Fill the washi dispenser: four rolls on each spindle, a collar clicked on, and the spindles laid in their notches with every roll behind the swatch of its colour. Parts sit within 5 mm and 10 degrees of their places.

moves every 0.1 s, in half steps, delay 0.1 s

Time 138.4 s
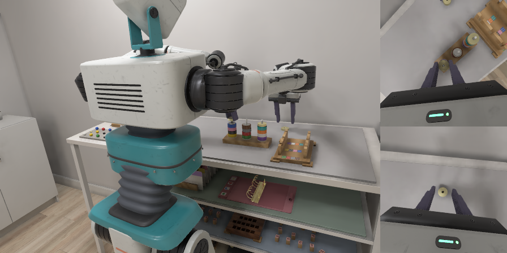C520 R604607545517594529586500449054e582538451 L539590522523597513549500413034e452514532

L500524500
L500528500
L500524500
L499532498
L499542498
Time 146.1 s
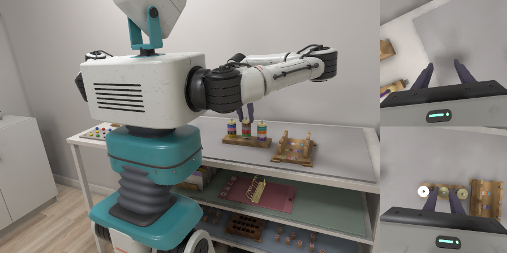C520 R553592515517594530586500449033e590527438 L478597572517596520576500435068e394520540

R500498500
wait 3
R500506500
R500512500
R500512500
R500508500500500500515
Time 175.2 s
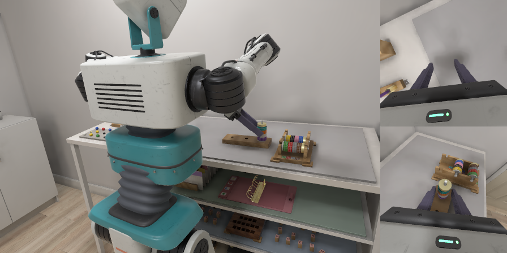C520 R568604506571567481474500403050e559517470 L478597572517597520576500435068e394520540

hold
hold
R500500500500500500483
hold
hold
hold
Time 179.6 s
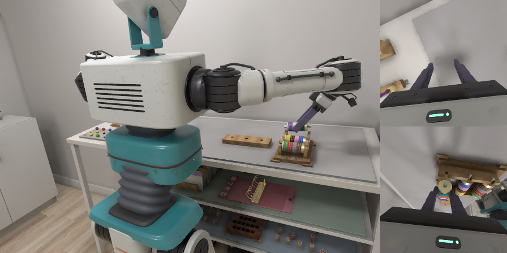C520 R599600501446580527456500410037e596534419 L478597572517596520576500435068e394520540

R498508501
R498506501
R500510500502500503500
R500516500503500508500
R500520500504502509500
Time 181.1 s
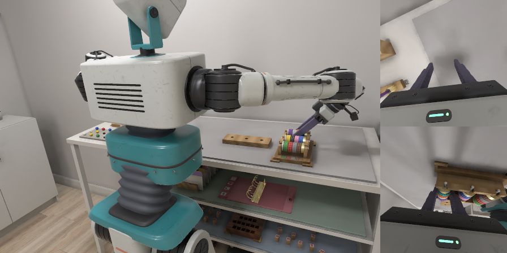C520 R598608501439573530455500411037e595541422 L478597572517596520576500435068e394520540

hold
hold
hold
hold
R500492500
R500472500
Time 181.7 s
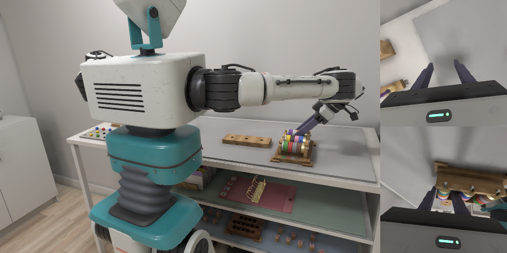C520 R598608501439573530455500411048e595541422 L478597572517596520576500435068e394520540

R503450498500500500511
R513434493
R520426490500500500525
R526426488
R523434488500498500519e497470510
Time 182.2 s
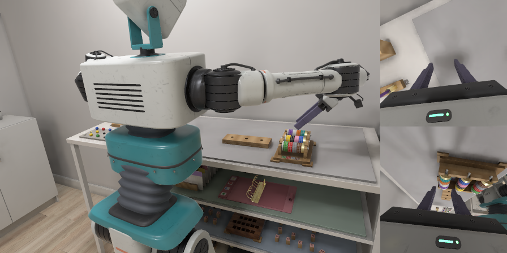C520 R601593500440574531455500411061e596535420 L478597572517596520576500435068e394520540

R517452490e498476511
R513470493e497486507
R506486498
hold
hold
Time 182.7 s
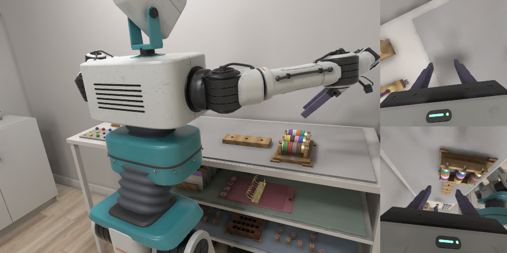C520 R605582497439574530456500410080e595530422 L478598572517597520576500435068e394520540

hold
hold
hold
hold
hold
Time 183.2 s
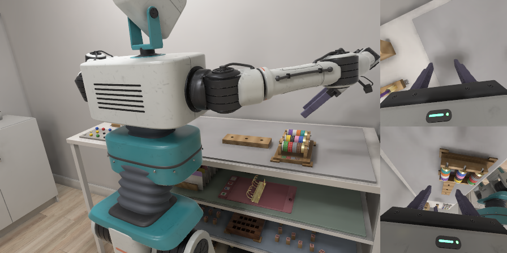C520 R605582497439574530456500410080e595530422 L478597572517596520576500435068e394520540

hold
hold
hold
hold
hold
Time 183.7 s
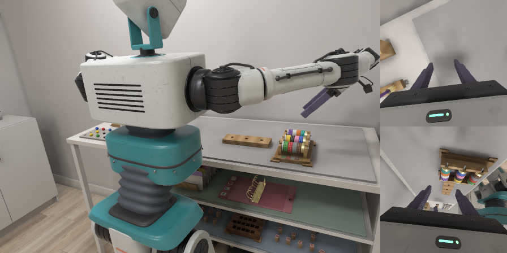C520 R605582497439574530456500410080e595530422 L478597572517596520576500435068e394520540

done
